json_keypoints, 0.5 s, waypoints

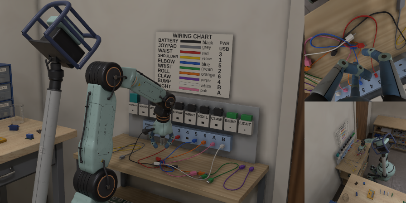R 422 -13 88, 24 17 -96, 80 53 29, 38, tips 0 28 103, 23 14 147, -23 13 147. Base. Camera -942 -800 652, 83 51 -22, 53 -85 1
{"arm": {"points": [393.2, -33.1, 202.5, 398.5, -28.4, 79.2, 445.1, 2.5, 96.2], "thumb": [0.0, 28.4, 102.5], "index": [23.2, 13.5, 146.9], "middle": [-22.8, 13.3, 146.9]}, "base": [0.0, 0.0, 0.000]}

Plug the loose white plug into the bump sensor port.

{"arm": {"points": [334.5, -62.5, 157.8, 340.4, -57.6, 34.6, 388.5, -29.4, 51.8], "thumb": [0.0, 28.3, 102.3], "index": [23.3, 13.6, 146.8], "middle": [-22.3, 13.4, 146.9]}, "base": [0.3, 0.0, 0.000]}
